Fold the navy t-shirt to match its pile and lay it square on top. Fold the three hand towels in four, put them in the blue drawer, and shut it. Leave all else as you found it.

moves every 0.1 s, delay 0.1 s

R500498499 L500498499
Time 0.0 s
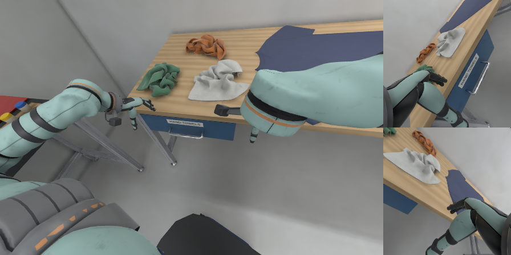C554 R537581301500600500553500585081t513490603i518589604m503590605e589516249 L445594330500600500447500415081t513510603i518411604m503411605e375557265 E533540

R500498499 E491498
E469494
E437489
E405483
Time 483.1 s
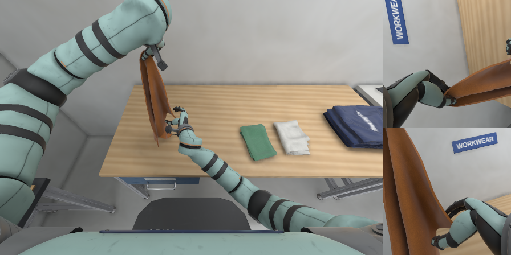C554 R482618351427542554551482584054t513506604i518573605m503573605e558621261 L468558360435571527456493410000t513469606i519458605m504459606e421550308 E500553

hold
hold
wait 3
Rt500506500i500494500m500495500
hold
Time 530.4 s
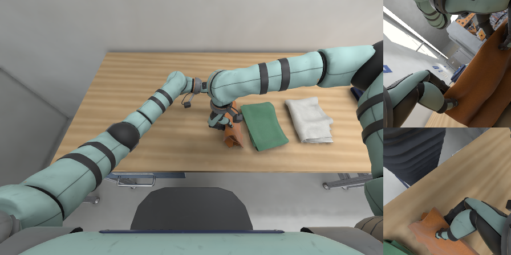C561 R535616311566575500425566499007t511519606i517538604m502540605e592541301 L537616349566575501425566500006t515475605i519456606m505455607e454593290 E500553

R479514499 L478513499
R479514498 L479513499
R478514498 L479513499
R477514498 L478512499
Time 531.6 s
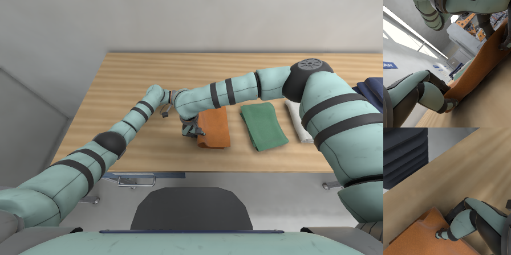C561 R512631312567574500426567500007t511519606i517538604m502540605e567555306 L514631349567574500426567500007t514475605i519456606m505456606e443599286 E500553

hold
hold
Rt503523494i500496498m501500499 Lt500485495i498508496m499502497
Rt502508497i501512501m500513500 L499499499t499499499i499493500m499490500
Rt502497498i501521501m500520500 Lt498508500i500484500m499485500
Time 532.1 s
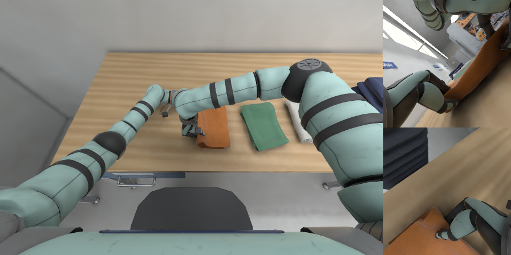C561 R512631312567574500426567500008t511519606i517539604m502540606e567555306 L514631349567574500426567500007t514475605i519456606m504455606e443599286 E500553

Rt502494499i500522500m501517500 L500498499t498510500i499483499m500488499
Rt502492499i499519499m502516499 Lt498511500i499484498m500487499
Rt501496500i500508500m501507500 Lt499505500i499492499m500493499
Rt500499500i500501500 Li500498500m500497500
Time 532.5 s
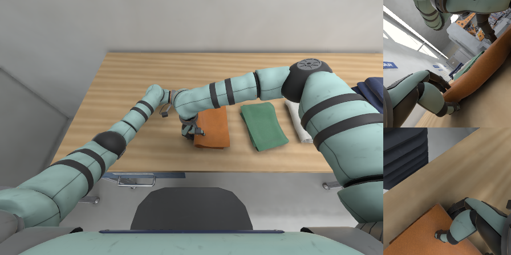C561 R512631311567574500426567500032t513516604i518562605m503561606e567555306 L514631349567574500426567500032t513483605i518438605m504440605e443598286 E500553

Rm500499500 Lt500499500
R500498499 Li500502500
R499498499m500499500 L499498499
R498498499 L498497499
L498497498
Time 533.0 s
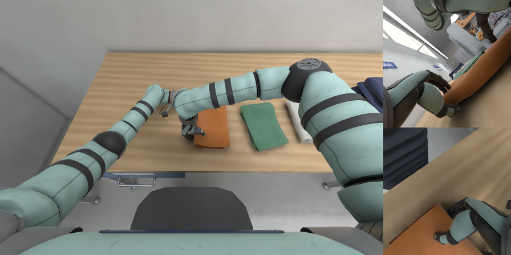C561 R512631311567574500426567500036t513515604i518563605m504563605e566555306 L514631349567574500426567500035t512485604i518437605m504437605e443598286 E500553

R499498499
R499498499 L499498499
L499497499
R500498499
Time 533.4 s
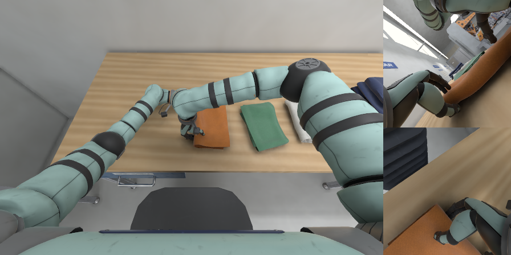C561 R511631312567574500426567500035t513515604i518563605m504563605e566555306 L513631349567574500426567500035t512485604i518437605m504437605e442599286 E500553

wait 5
L500498498
hold
hold
R493497499500500502500 L494497498500500501500
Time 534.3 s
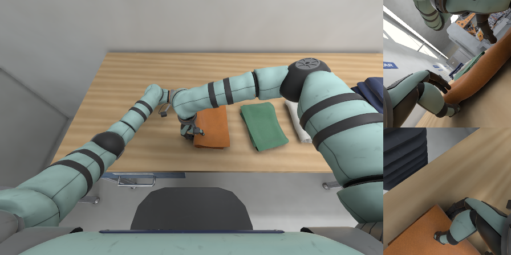C561 R511631311567574500426567500035t513515604i518563605m504563605e566554306 L513631349567574500426567500035t512485604i518437605m504437605e442599285 E500553

R485495499500500504500 L487495498500500503500
R480492499500500507500 L479491499500500504500
R479488499501501509500 L472488499500499505500
R489483499501503511500 L470485496499495507500
